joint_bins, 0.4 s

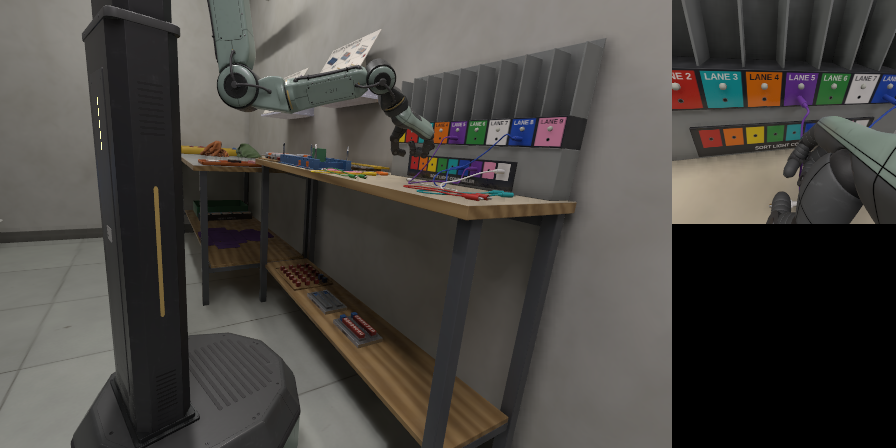R joints 46 1 104 27 -67 6, 531 -266 923, 35 36 -87, 72 -69 0, 10, tips 22 36 129, 24 77 130, 8 52 90, -13 48 80. Torso joints 751. Base. Camera -310 -827 934, 69 69 -23, 72 -69 7

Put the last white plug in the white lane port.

125 131 119 134 129 119 22 128 128 128 128 128 128 128 128 128 128 128 128 128 128 128 128
